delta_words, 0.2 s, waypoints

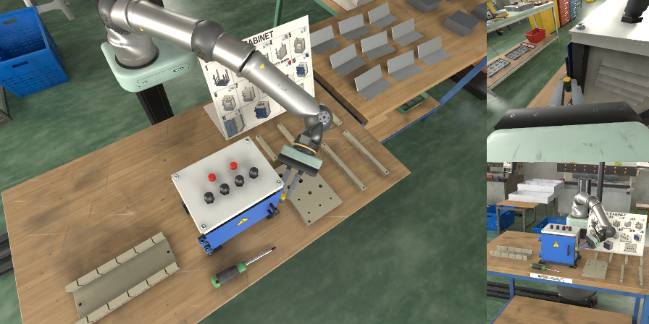R 123 616 237, -41 42 -81, -89 0 45, 13. Base. Camera 750, 2 88 47, 100 -2 0

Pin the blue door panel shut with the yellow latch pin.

R up 1 tipaway 0 open 15 B500500500
